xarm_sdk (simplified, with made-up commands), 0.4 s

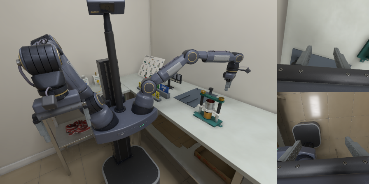R 364 -315 315, 0 0 -100, 0 -100 0, 110. L 332 732 154, 0 -1 -100, 26 -97 1, 54. Base. Camera 764 -275 588, -79 44 -43, 51 86 -6
right.set_servo_cartesian([364.0, -314.8, 314.6, -179.9, 0.1, -0.1])
right.set_gripper_position(850)
left.set_servo_cartesian([331.7, 732.0, 153.6, 179.6, 0.2, 15.0])
left.set_gripper_position(418)
base.move(0.0, 0.0, 0.0)

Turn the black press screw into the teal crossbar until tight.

right.set_servo_cartesian([364.5, -314.7, 314.5, -179.9, 0.1, -0.1])
left.set_servo_cartesian([218.8, 783.5, 123.4, 180.0, 0.1, 53.4])
